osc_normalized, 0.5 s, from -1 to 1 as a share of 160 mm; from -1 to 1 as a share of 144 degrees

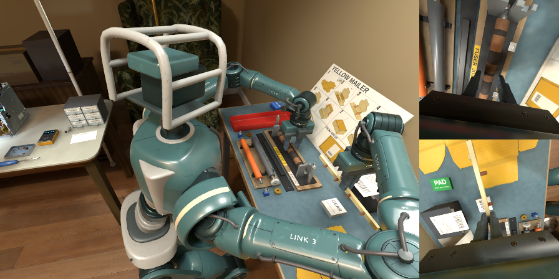R 445 -238 157, 0 -1 -100, -98 21 -1, 7. L 490 35 60, 0 1 -100, 98 -20 0, 36. Base. Camera -46 -460 679, 26 71 -66, 93 -37 -3

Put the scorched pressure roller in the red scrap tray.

[0.000, 0.000, 0.000, 0.000, 0.000, 0.000, 0.99, 0.002, 0.002, -0.112, 0.000, 0.000, 0.000, 0.34, 0.000, 0.000, 0.000]
